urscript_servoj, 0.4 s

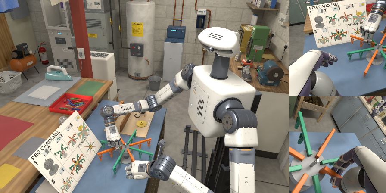R joints 33 24 -26 78 72 -94 -82, 526 -162 120, 3 4 -100, -25 97 3, 5, tips 15 37 125, 24 57 125, 7 57 126, -10 43 56, -22 42 51. L joints 10 41 -19 127 58 -69 30, 428 122 228, -18 -47 -87, -93 36 1, 96, tips 15 12 123, 21 -106 124, 4 -106 125, -13 -107 122, -28 -104 102. Torso joints 877. Base. Camera 559 777 1016, -18 -84 -51, -98 21 1
servoj([0.5752, 0.4218, -0.4567, 1.3619, 1.2651, -1.6334, -1.4307]) # right
rq_move(241) # right
set_thumb([0.015, 0.037, 0.125]) # right
set_index([0.024, 0.057, 0.125]) # right
set_middle([0.007, 0.057, 0.126]) # right
set_ring([-0.010, 0.043, 0.056]) # right
set_little([-0.022, 0.042, 0.051]) # right
servoj([0.1708, 0.7199, -0.3341, 2.2095, 1.0156, -1.2016, 0.5194]) # left
rq_move(0) # left
set_thumb([0.015, 0.012, 0.123]) # left
set_index([0.021, -0.106, 0.124]) # left
set_middle([0.004, -0.106, 0.125]) # left
set_ring([-0.013, -0.107, 0.122]) # left
set_little([-0.028, -0.104, 0.102]) # left
set_torso([0.877])
set_base([0.000, 0.000, 0.0000])

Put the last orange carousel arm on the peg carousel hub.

servoj([0.5678, 0.4162, -0.4622, 1.3371, 1.2575, -1.6148, -1.4550]) # right
rq_move(255) # right
set_thumb([0.016, 0.051, 0.120]) # right
set_index([0.023, 0.050, 0.123]) # right
set_middle([0.005, 0.050, 0.122]) # right
set_little([-0.021, 0.042, 0.051]) # right
